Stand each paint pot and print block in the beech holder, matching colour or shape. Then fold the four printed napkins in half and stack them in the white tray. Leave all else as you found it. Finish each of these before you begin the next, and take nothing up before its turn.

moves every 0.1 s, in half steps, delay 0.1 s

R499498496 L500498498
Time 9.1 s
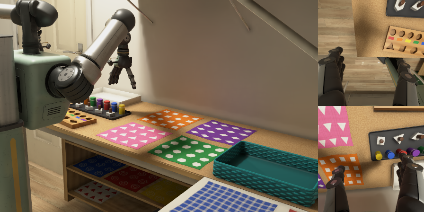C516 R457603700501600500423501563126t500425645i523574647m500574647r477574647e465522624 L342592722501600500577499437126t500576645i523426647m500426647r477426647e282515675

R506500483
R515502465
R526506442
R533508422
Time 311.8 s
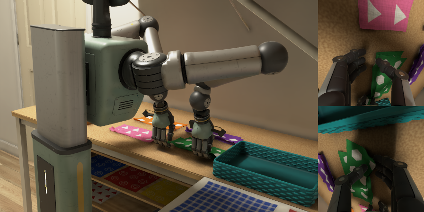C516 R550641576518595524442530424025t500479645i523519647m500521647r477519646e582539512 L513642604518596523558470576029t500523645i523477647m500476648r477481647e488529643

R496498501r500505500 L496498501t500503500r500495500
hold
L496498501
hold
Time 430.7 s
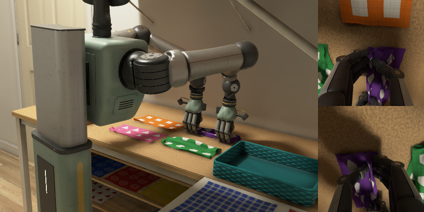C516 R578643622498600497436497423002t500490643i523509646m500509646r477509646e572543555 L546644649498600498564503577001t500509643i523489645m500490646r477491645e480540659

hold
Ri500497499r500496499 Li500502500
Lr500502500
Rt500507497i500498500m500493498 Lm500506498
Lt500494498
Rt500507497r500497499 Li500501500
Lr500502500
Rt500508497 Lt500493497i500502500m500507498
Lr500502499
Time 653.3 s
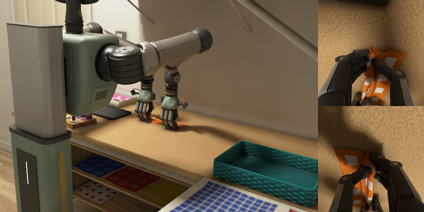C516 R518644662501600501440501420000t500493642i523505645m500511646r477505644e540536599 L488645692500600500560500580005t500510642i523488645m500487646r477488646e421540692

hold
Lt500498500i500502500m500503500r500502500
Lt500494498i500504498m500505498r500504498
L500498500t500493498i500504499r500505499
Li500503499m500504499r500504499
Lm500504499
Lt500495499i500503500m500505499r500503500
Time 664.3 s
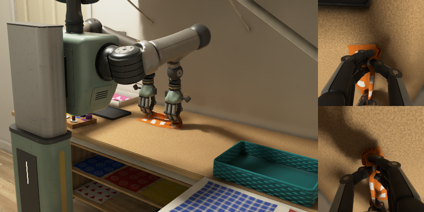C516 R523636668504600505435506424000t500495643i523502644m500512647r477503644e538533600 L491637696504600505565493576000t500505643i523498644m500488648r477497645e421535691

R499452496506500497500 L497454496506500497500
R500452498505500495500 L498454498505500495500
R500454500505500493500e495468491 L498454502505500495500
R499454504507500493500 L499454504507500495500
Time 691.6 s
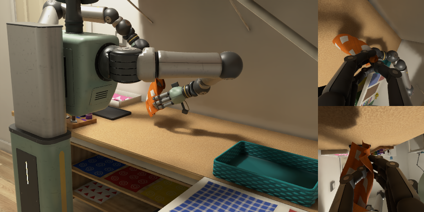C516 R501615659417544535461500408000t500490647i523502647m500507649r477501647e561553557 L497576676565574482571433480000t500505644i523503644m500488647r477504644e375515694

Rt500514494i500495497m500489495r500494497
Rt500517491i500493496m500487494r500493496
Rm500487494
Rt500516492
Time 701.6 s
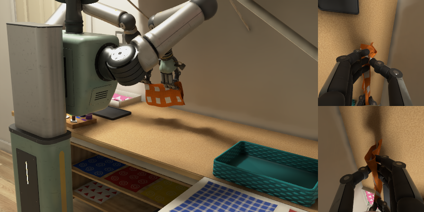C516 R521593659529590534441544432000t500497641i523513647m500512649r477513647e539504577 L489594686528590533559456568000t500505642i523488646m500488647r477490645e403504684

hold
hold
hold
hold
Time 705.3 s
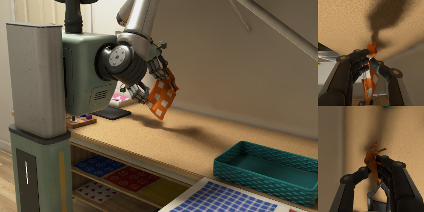C516 R508580651553585493448525419000t500497641i523513647m500512649r477514647e493484594 L489614667565565461557491582000t500505642i523488646m500488647r477489646e369544701

R489488492491502493500e457498510 L507506477484506488500
R493490493493500495500e469502511 L505504481489506492500
R497494494496500499500e481504507 L506502487493504495500
Re491504505
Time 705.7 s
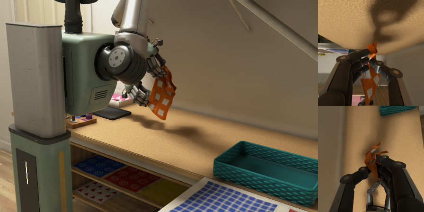C516 R506578650557581487448523418000t500497641i523513647m500512649r477514647e484483595 L491615663568555451560496580000t500505642i523488646m500488647r477489646e369550702

R499498496500500500500 L501500496498500498500
hold
hold
hold
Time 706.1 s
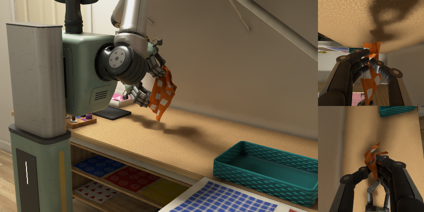C516 R506578649557581486448522418000t500497641i523513647m500512649r477514647e483483595 L491615662569552450561496579000t500505642i523488646m500488647r477489646e369551702

hold
hold
hold
R501498496 L501500496
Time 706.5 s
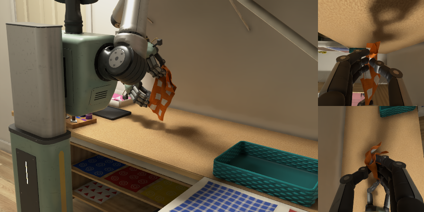C516 R506578649557581486448522418000t500497641i523513647m500512649r477514647e483483595 L491615662569552450561496579000t500505642i523488646m500488647r477489646e369551702

R503498495
hold
R501498496 L501498496
hold
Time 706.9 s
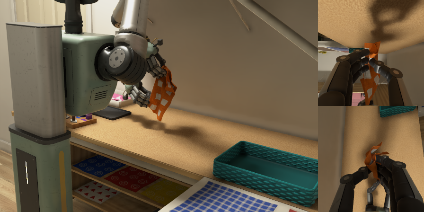C516 R507578649557581486448522418000t500497641i523513647m500512649r477514647e483483595 L491615662569552450561496579000t500505642i523488646m500488647r477489646e369552702

hold
hold
hold
hold
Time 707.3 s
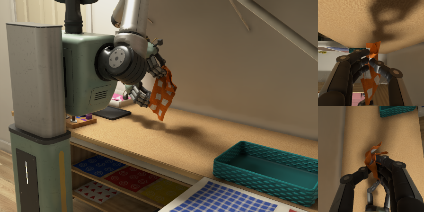C516 R507578649557581486448522418000t500497641i523513647m500512649r477514647e483483595 L491615662569552450561496579000t500505642i523488646m500488647r477489646e369552702

Lt500513503i500498500m500498499r500497501
Lt500519504i500495500m500493499r500492501
Lt500525503i500491500m500488499r500487501
Lt500516501i500489500m500488500r500487500
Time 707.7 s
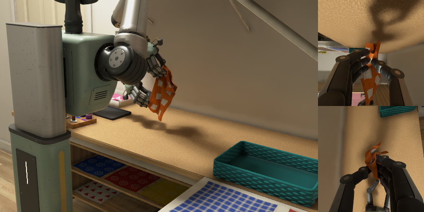C516 R507578649557581486448522418000t500497641i523513647m500512649r477514647e483483595 L491615662569553450561496579009t500513644i523486646m500486646r477486646e369552702

Lt500511500i500488500m500489500r500486500
Lt500508499i500488500m500490500r500486499
Lt500509500i500488500m500489500r500489500
Lt500511500i500489500m500489500r500491500
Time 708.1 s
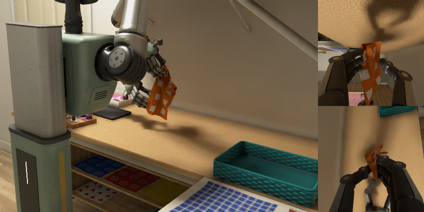C516 R507578649557581486448522418000t500497641i523513647m500512649r477514647e483483595 L491615662569553450561496579040t500530645i523473646m500472646r477470646e369552702

Lt500509500i500491500m500491500r500494500
Lr500496500
hold
hold
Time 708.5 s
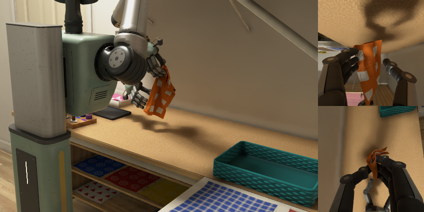C516 R507578649557581486448522418000t500497641i523513647m500512649r477514647e483483595 L491615662569553450561496579061t500540645i523461646m500461646r477461646e369552702

hold
hold
hold
hold
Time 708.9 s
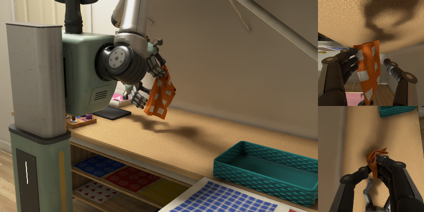C516 R507578649557581486448522418000t500497641i523513647m500512649r477514647e483483595 L491615662569553450561496579063t500541645i523460646m500460646r477461646e369552702

hold
hold
L498498498
L494496501
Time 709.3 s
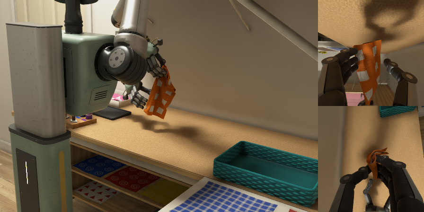C516 R507578649557581486448522418000t500497641i523513647m500512649r477514647e483483595 L491615662569553450561496579063t500541645i523460646m500460646r477461646e369552702

L492494503
L492492503
L494492503
L494492503
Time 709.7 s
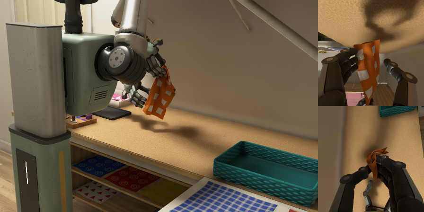C516 R507578649557581486448522418000t500497641i523513647m500512649r477514647e483483595 L490615663569553450561496579063t500541645i523460646m500460646r477461646e367551702

L492492503
L492492503
L494494503
hold
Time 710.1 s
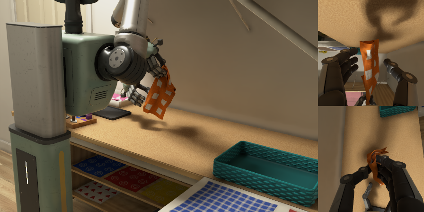C516 R507578649557581486448522418000t500497641i523513647m500512649r477514647e483483595 L488613664569552450561496579063t500541645i523460646m500460646r477461646e365551701

hold
hold
hold
hold
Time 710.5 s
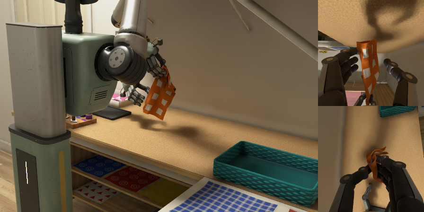C516 R507578649557581486448522418000t500497641i523513647m500512649r477514647e483483595 L488613664569553450561496579063t500541645i523460646m500460646r477461646e365550701

hold
hold
hold
hold
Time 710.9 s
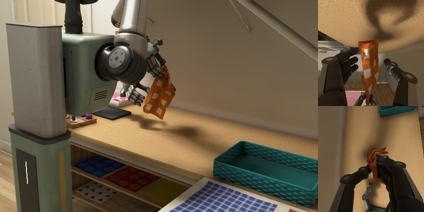C516 R507578649557581486448522418000t500497641i523513647m500512649r477514647e483483595 L488613664569553450561496579063t500541645i523460646m500460646r477461646e365550701

hold
hold
hold
hold
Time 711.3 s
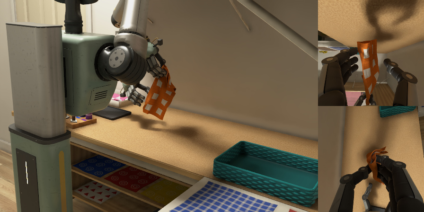C516 R507578649557581486448522418000t500497641i523513647m500512649r477514647e483483595 L488613664569553450561496579063t500541645i523460646m500460646r477461646e365550701

hold
hold
hold
hold
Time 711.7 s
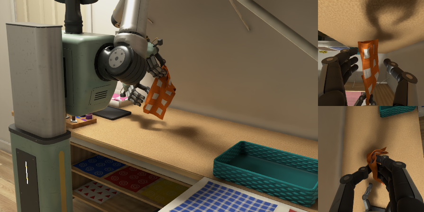C516 R507578649557581486448522418000t500497641i523513647m500512649r477514647e483483595 L488613664569553450561496579063t500541645i523460646m500460646r477461646e365550701

hold
hold
hold
hold
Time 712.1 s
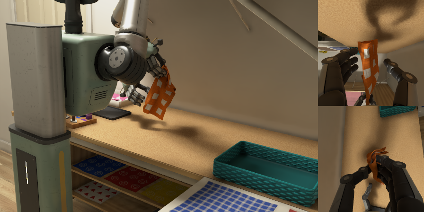C516 R507578649557581486448522418000t500497641i523513647m500512649r477514647e483483595 L488613664569553450561496579063t500541645i523460646m500460646r477461646e365550701

hold
hold
hold
R502498498 L497496494500494500500t500498500i500503500m500503500r500502500
R504498501 L495494493500486500500t500496500i500502500m500502500
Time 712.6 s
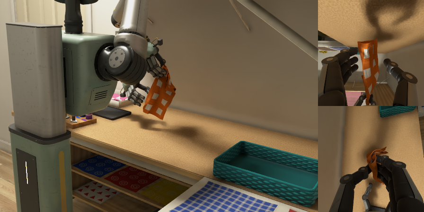C516 R507578649557581486448522418000t500497641i523513647m500512649r477514647e483483595 L488613664569553450560496580063t500541645i523460646m500460646r477461646e365550701

R505498503 L493492491500480500500t500499500i500501500m500501500r500501500
R505500503 L493490491500476500500t500497500i500501500m500502500r500502500
R507500505 L493488491498474500500t500499500m500501500r500501500e479498493
R509498505 L492490489498474500500t500500501
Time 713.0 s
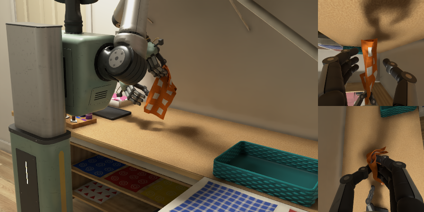C516 R508578651557581486448522418000t500497641i523513647m500512649r477514647e483483596 L487611663576552462547497588058t500538645i523462646m500463646r477462646e360551700

R509498505 L494492489500474500500t500501500
R507500505 L496492488500474498500
R507500505 L497492492498474498500
R507498505 L499494492498474500500
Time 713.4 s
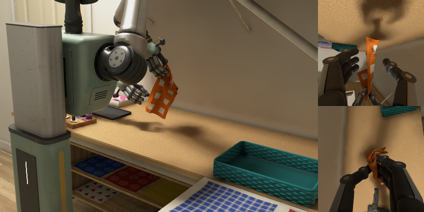C516 R509578652557581486448522418000t500497641i523513647m500512649r477514647e483484597 L486610662583552477528498596058t500539645i523462646m500463646r477463646e356552699

R507498505 L503498492500474500500
R507498503 L507498493500474498500
R507498503 L507498493498474498500
R507498505 L509500493498474498500
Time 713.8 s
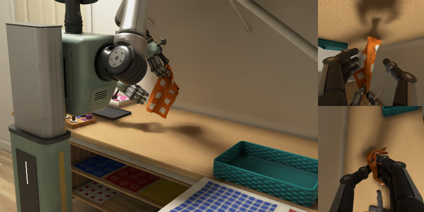C516 R511578654557581486448522418000t500497641i523513647m500512649r477514647e483485598 L486609661586551493509499600059t500539645i523462646m500463646r477463646e358553699

R507500505 L511502494500474500500e540502510
R509500505 L511502494500476500500e544500510
R508500503 L509502495500476498500e544500508
R504498501 L507502495500478498500e541504506
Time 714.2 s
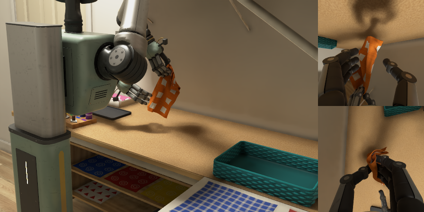C516 R512578656557581486448522418000t500497641i523513647m500512649r477514647e483485599 L489610661586551509490500599059t500539645i523463646m500463646r477463646e366554701

R502496502 L507498495500484500500e537502505
R502498500 L505500495500490500500e527500502
Le510500503
hold
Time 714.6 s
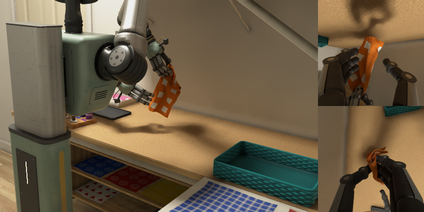C516 R513577657557581486448522418000t500497641i523513647m500512649r477514647e483486599 L490610661585550518479500598059t500539645i523462646m500463646r477463646e373554702

hold
hold
hold
hold
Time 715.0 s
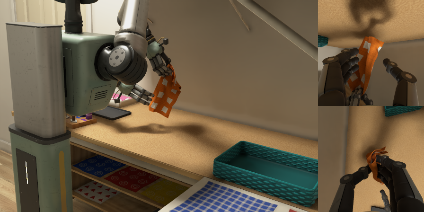C516 R513578657557581486448522418000t500497641i523513647m500512649r477514647e483486599 L490610661585550518479500598059t500539645i523462646m500463646r477463646e373554702

hold
hold
hold
hold
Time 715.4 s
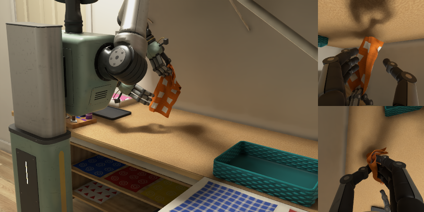C516 R513578657557581486448522418000t500497641i523513647m500512649r477514647e483486599 L490610661585550518479500598059t500539645i523462646m500463646r477463646e373554702

hold
hold
hold
hold
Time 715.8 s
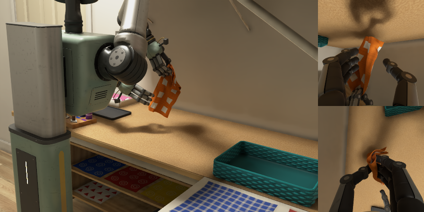C516 R513578657557581486448522418000t500497641i523513647m500512649r477514647e483486599 L490610661585550518479500598059t500539645i523462646m500463646r477463646e373554702

hold
hold
hold
hold
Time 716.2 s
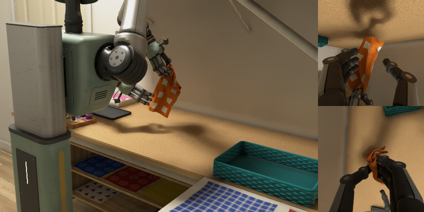C516 R513578657557581486448522418000t500497641i523513647m500512649r477514647e483486599 L490610661585550518479500598059t500539645i523462646m500463646r477463646e373554702

hold
hold
hold
hold
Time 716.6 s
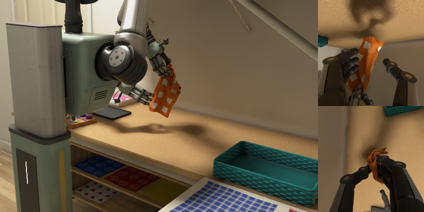C516 R513578657557581486448522418000t500497641i523513647m500512649r477514647e483486599 L490610661585550518479500598059t500539645i523462646m500463646r477463646e373554702

hold
hold
L504504499500496500500t500498500i500502500m500502500r500502500
L508510501500494500500t500499500i500501500m500501500r500501500
L512514500500492500500t500495499i500502500m500502500r500502500
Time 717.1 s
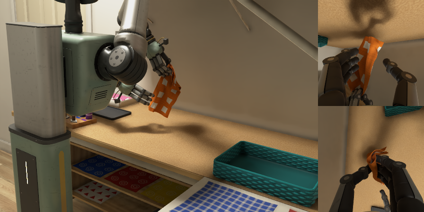C516 R513578657557581486448522418000t500497641i523513647m500512649r477514647e483486599 L490611661585550519478500598058t500539645i523463646m500463646r477463646e374555702

L514516502502490500500t500499500
L519518503502488500500t500499500i500501500m500501500r500501500
L521518503500488498500t500495500i500503500m500503500r500503500
L521512503500490498500t500499500i500501500m500501500r500501500
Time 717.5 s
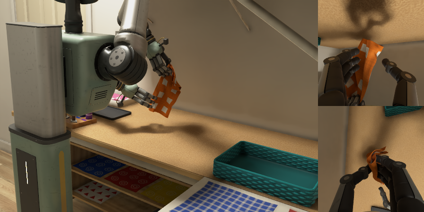C516 R513578657557581486448522418000t500497641i523513647m500512649r477514647e483486599 L493615662583550526471500596055t500537645i523464646m500465646r477464646e380558702

L517510504500492500500t500498500i500501500m500501500r500501500
L512506502500494500500t500500501i500501500m500501500r500501500
L510504501502496498500t500500501
Lt500501500
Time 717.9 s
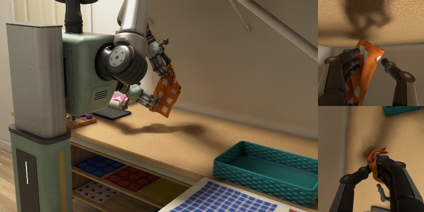C516 R513578657557581486448522418000t500497641i523513647m500512649r477514647e483486599 L497617664582549530465500594051t500535645i523466646m500466647r477466646e386561702

L500500498500498500500t500500499i500501500r500501500
hold
hold
hold
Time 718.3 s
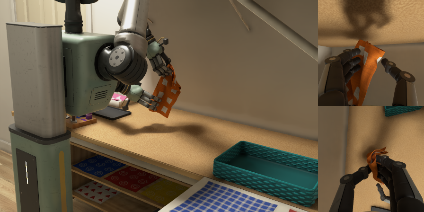C516 R513578657557581486448522418000t500497641i523513647m500512649r477514647e483486599 L497618664581549532463500593051t500535645i523466647m500466647r477467647e387562702

L502498498507504503500t500499500i500501500m500501500r500501500
L502498498511506505500t500496500i500504500m500504500r500504500
L502498498513506504500i500505500m500505500r500505500
L502500498513508504500t500496500i500505500m500505500r500505500
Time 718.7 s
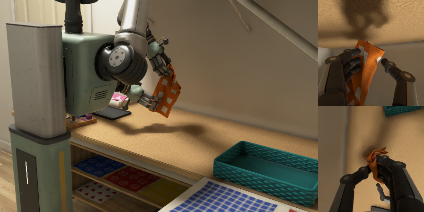C516 R513578657557581486448522418000t500497641i523513647m500512649r477514647e483486599 L498618664581549532466496594049t500534645i523468647m500468647r477468647e387561702

L502500498513508504500t500496500i500505500m500505500r500505500
L500498498513508504500t500496500i500505500m500505500r500505500
L499498496513508504500t500496500i500505500m500505500r500505500
L499500496511506505500t500496500i500505500m500505500r500505500e508486501
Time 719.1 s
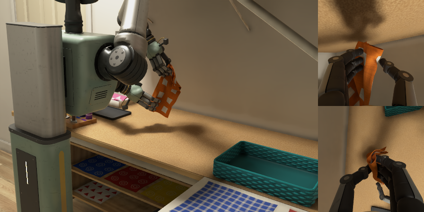C516 R513578657557581486448522418000t500497641i523513647m500512649r477514647e483486599 L498618664582548532471486595038t500529645i523474647m500474647r477474647e388560702

L502500498507504503500t500496500i500505500m500505500r500505500
Lt500496500i500505500m500505500r500505500
R500500498 Lt500496500i500505500m500505500r500505500
Lt500496500i500505500m500505500r500505500
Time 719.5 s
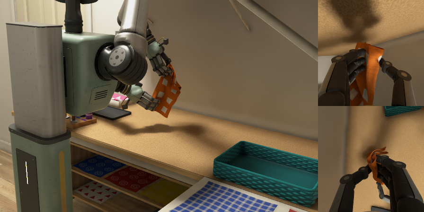C516 R513578657557581486448522418000t500497641i523513647m500512649r477514647e483486599 L498618664582549532475480595028t500525645i523480647m500479647r477480647e389557702

Lt500496500i500505500m500505500r500505500
Lt500496500i500505500m500505500r500505500
R501498496 Lt500496500i500505500m500505500r500505500
Lt500496500i500505500m500505500r500505500
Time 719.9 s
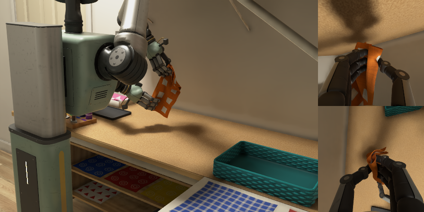C516 R513578657557581486448522418000t500497641i523513647m500512649r477514647e483486600 L498618664581549532475480595018t500521644i523485647m500485647r477485647e389558702

Lt500496500i500505500m500505500r500505500
Lt500496500i500505500m500505500r500505500
Lt500496501i500505500m500505500r500505500
Lt500496501i500505500m500505500r500505500
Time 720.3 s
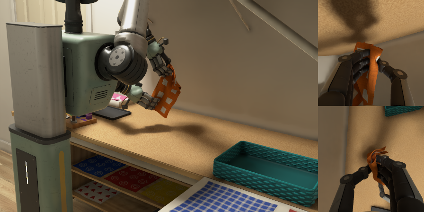C516 R513578657557581486448522418000t500497641i523513647m500512649r477514647e483486599 L498618664581549532475480595008t500516645i523491647m500491647r477491647e389558702

Lt500496500i500505500m500506500r500505500
Lt500494500i500506500m500506500r500506500
Lt500494500
hold
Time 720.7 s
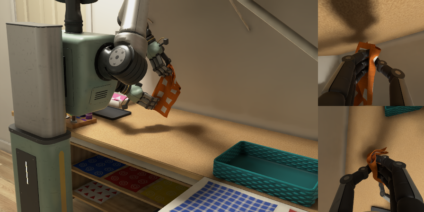C516 R513578657557581486448522418000t500497641i523513647m500512649r477514647e483486599 L498618664581549532475480595000t500513646i523497647m500495648r477497647e389558702

Lt500495498i500502499m500506498r500502499
Lt500490495i500505498m500509496r500505498
Lt500485493i500507497m500512495r500507497
Lt500488494i500497500m500498500r500497500
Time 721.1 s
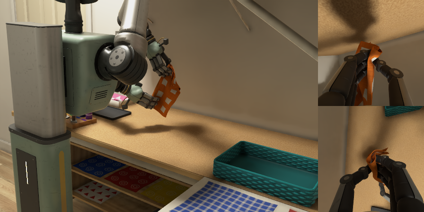C516 R513578657557581486448522418000t500497641i523513647m500512649r477514647e483486599 L498618664581549532475480595000t500512646i523500646m500495649r477500647e389558702

Li500497500r500497500
Lr500497500
Lt500492496i500497500r500497500
Li500497500r500497500
